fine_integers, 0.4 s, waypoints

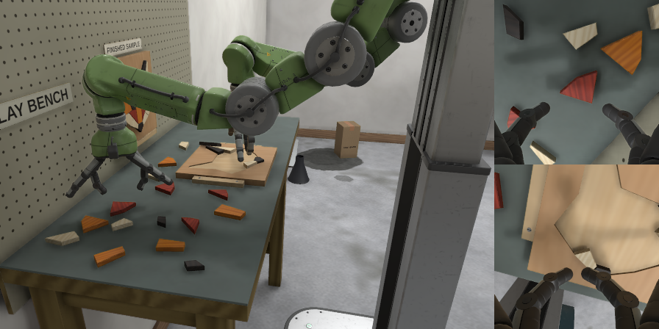R 369 -56 75, -1 1 -100, 37 -93 -1, 126, tips 18 -103 128, 18 104 128, -18 13 146, -18 -13 146. L 587 211 56, 0 0 -100, 88 47 0, 126, tips 18 103 129, 18 -107 125, -18 -41 147, -18 41 147. Base. Camera 142 895 449, 20 -90 -39, -98 -22 0
36906,-5612,7503,-30759,-5976,87,12610,1845,-10311,12835,1842,10374,12815,-1842,1299,14639,-1842,-1266,14644,58657,21084,5551,16205,26906,-40,12610,1842,10314,12855,1842,-10654,12533,-1842,-4069,14694,-1842,4063,14676,0,0,0

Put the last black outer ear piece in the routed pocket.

46614,-13343,7540,-30889,5737,-37,12610,1845,-10275,12869,1842,10340,12749,-1842,1357,14686,-1842,-1283,14707,58666,21098,5530,16209,26911,-44,12610,1842,10378,12781,1842,-10644,12545,-1842,-4102,14697,-1842,4067,14684,-1,6,-1
